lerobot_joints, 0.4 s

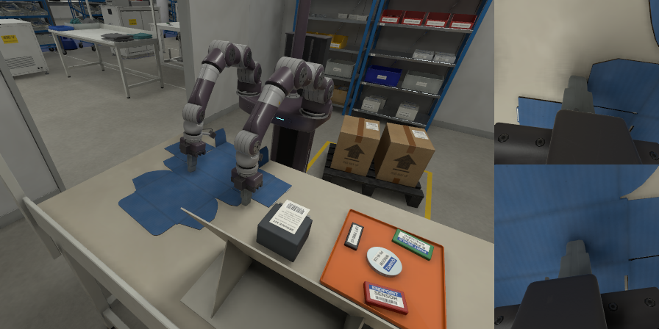R joints -16 54 13 69 -4 37 18, 576 -53 17, 14 0 -99, 1 -100 0, 0. L joints 3 60 4 69 -2 47 -1, 575 226 12, 0 3 -100, 2 -100 -3, 0. Torso joints 674. Base. Camera 1081 607 592, -66 -50 -56, -63 78 4
{"right_j1.pos": -15.6, "right_j2.pos": 53.6, "right_j3.pos": 12.6, "right_j4.pos": 68.8, "right_j5.pos": -3.8, "right_j6.pos": 37.3, "right_j7.pos": 17.6, "right_grip.pos": 0, "left_j1.pos": 3.3, "left_j2.pos": 60.0, "left_j3.pos": 4.0, "left_j4.pos": 69.0, "left_j5.pos": -2.3, "left_j6.pos": 46.9, "left_j7.pos": -0.8, "left_grip.pos": 0, "t1.pos": 674.1, "forward.pos": 0.0, "left.pos": 0.0, "turn_left.pos": 0.0}

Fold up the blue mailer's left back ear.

{"right_j1.pos": -15.5, "right_j2.pos": 54.4, "right_j3.pos": 12.9, "right_j4.pos": 68.5, "right_j5.pos": -3.5, "right_j6.pos": 36.4, "right_j7.pos": 17.4, "right_grip.pos": 0, "left_j1.pos": 3.6, "left_j2.pos": 58.3, "left_j3.pos": 4.4, "left_j4.pos": 70.5, "left_j5.pos": 1.5, "left_j6.pos": 45.9, "left_j7.pos": -3.8, "left_grip.pos": 0, "t1.pos": 673.3, "forward.pos": 0.0, "left.pos": -0.2, "turn_left.pos": 0.0}
